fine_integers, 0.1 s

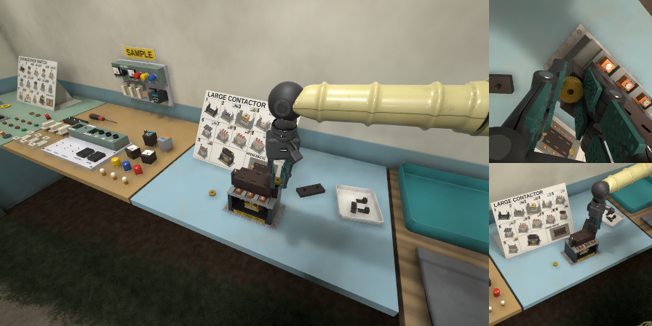R 620 73 161, 0 0 -100, -30 95 0, 21. Base. Camera 133 25 580, 76 23 -60, 29 -96 0
61967,7268,16077,-4782,31025,-15,2077,0,0,0

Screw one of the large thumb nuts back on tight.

61986,7237,16063,2100,31325,-18,1595,-2,1,-2
